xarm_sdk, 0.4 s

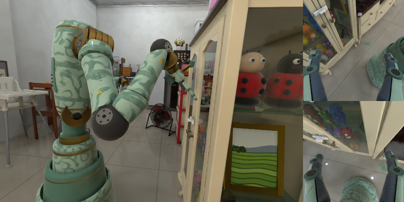R 302 -361 931, 65 -17 -74, -47 -85 -22, 83, tips 0 -50 96, 0 49 97. L 363 119 865, -3 -86 -51, -98 12 -14, 83, tips 0 50 96, 0 -49 97. Camera -98 -650 978, 62 77 -17, 78 -62 4
right.set_servo_cartesian([302.2, -361.4, 931.3, -163.5, -39.7, -39.8])
right.set_gripper_position(850)
right.move_thumb(0.0, -49.5, 96.4)
right.move_index(0.0, 49.0, 96.9)
left.set_servo_cartesian([362.5, 119.5, 864.8, -164.4, -58.1, -110.2])
left.set_gripper_position(850)
left.move_thumb(0.0, 49.7, 96.4)
left.move_index(0.0, -49.4, 96.7)

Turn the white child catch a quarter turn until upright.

right.set_servo_cartesian([304.0, -361.5, 887.8, -164.7, -38.8, -39.1])
left.set_servo_cartesian([362.4, 119.7, 826.1, -164.2, -58.2, -110.3])
